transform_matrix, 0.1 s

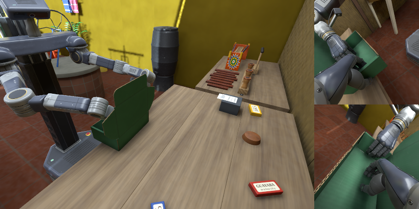R 634 -39 798, 0 -1 -100, 7 100 -1, 29, tips 15 23 125, 21 67 125, 4 68 125, -12 69 121, -27 72 109. L 611 99 806, 0 0 -100, 13 99 0, 24, tips 15 -30 124, 21 -70 126, 4 -68 126, -12 -65 121, -28 -65 109. Base. Camera 1078 -469 1334, -41 74 -53, 87 49 1
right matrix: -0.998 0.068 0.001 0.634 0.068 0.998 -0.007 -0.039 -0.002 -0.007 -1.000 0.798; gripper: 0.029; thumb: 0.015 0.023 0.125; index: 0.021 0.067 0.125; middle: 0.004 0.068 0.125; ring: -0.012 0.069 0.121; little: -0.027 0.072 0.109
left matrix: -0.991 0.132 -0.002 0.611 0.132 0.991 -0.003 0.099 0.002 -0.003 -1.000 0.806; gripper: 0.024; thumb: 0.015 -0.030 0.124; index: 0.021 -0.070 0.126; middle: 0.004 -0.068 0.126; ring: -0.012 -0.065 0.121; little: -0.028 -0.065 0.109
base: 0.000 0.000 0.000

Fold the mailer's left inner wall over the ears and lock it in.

right matrix: -0.998 0.066 -0.003 0.633 0.066 0.998 0.000 -0.040 0.003 -0.001 -1.000 0.786; gripper: 0.028; thumb: 0.015 0.025 0.125; index: 0.021 0.068 0.125; ring: -0.013 0.069 0.121; little: -0.028 0.072 0.109
left matrix: -0.991 0.132 -0.003 0.613 0.132 0.991 -0.002 0.099 0.003 -0.002 -1.000 0.805; gripper: 0.007; thumb: 0.018 -0.054 0.118; index: 0.021 -0.063 0.126; middle: 0.004 -0.052 0.119; ring: -0.012 -0.049 0.114; little: -0.024 -0.051 0.105
base: 0.000 0.000 -0.001
